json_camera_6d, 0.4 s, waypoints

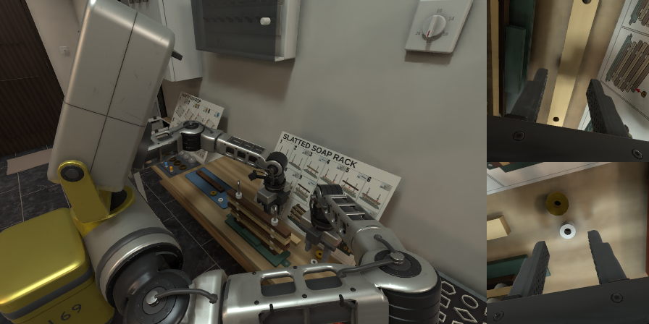R 211 263 693, 2 85 52, 66 39 -65, 44. L 102 184 834, 2 85 52, 75 -35 56, 44. Base. Camera 1425, -1 -85 -52
{"right": {"position": [0.211, 0.263, 0.693], "rotation": [0.754, -0.354, 0.553, 0.657, 0.387, -0.647], "gripper": 0.044}, "left": {"position": [0.102, 0.184, 0.834], "rotation": [-0.658, -0.383, 0.649, 0.753, -0.353, 0.555], "gripper": 0.044}, "base": [0.000, 0.000, 0.000]}

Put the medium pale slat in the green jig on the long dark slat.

{"right": {"position": [0.211, 0.263, 0.693], "rotation": [0.762, -0.350, 0.545, 0.647, 0.394, -0.653], "gripper": 0.044}, "left": {"position": [0.103, 0.214, 0.852], "rotation": [-0.656, -0.383, 0.650, 0.755, -0.351, 0.554], "gripper": 0.044}, "base": [-0.001, 0.000, 0.000]}
